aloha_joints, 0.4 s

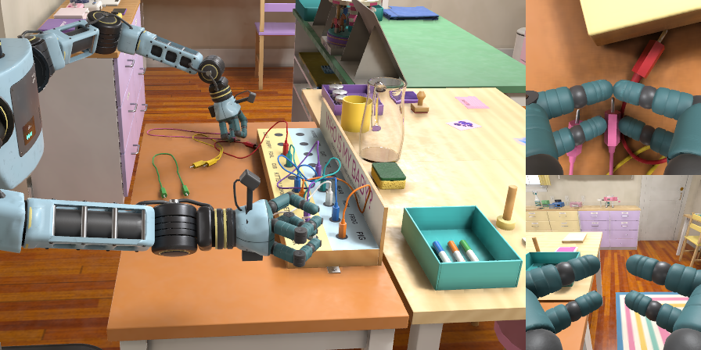R joints 110 84 -123 99 -40 -20 -138, 642 -458 226, 100 0 0, 0 -100 1, 19, tips 19 -18 109, 19 18 109, -19 18 109, -19 -18 109. L joints 102 66 -121 80 -80 50 -93, 573 428 3, 35 -8 -93, -23 -97 0, 0, tips 19 7 109, 19 -8 109, -19 -14 109, -19 13 109. Torso joints 562. Base. Camera 461 -1283 696, 10 90 -42, 100 -9 2
[1.772, 1.146, -2.104, 1.388, -1.402, 0.874, -1.618, 0.00, 0.019, 0.007, 0.109, 0.019, -0.008, 0.109, -0.019, -0.014, 0.109, -0.019, 0.013, 0.109, 1.919, 1.458, -2.140, 1.729, -0.700, -0.348, -2.415, 0.17, 0.019, -0.018, 0.109, 0.019, 0.018, 0.109, -0.019, 0.018, 0.109, -0.019, -0.018, 0.109, 0.562, 0.000, 0.000, 0.000]

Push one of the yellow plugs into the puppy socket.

[1.790, 1.160, -2.098, 1.401, -1.405, 0.896, -1.617, 0.00, 0.019, 0.001, 0.109, 0.019, -0.001, 0.109, -0.019, -0.014, 0.109, -0.019, 0.013, 0.108, 1.920, 1.460, -2.140, 1.731, -0.699, -0.347, -2.417, 0.17, 0.019, -0.018, 0.110, 0.019, 0.017, 0.109, -0.019, 0.018, 0.109, -0.019, -0.019, 0.109, 0.562, 0.000, 0.000, 0.000]
